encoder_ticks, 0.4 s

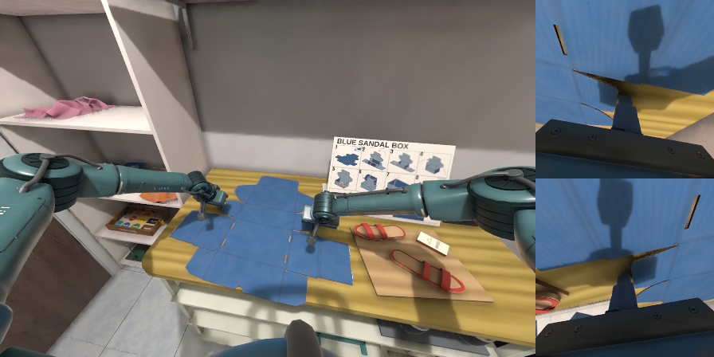R joints 92 17 -124 83 61 -52 91, 581 -97 23, 48 -5 -88, 11 99 0, 0. L joints 91 41 -123 76 -101 35 -140, 619 291 22, 46 -5 -89, 11 99 0, 0. Torso joints 395. Base. Head 9 35. Camera 116 14 540, 81 12 -58, 15 -99 0
3091,2239,633,2991,2747,1459,3082,0,3078,2516,644,2912,894,2443,459,0,395,0,0,2048,2148,2449

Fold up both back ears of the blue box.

3078,2221,637,2971,2746,1458,3084,0,3071,2503,643,2911,876,2440,484,0,395,0,0,2048,2148,2449
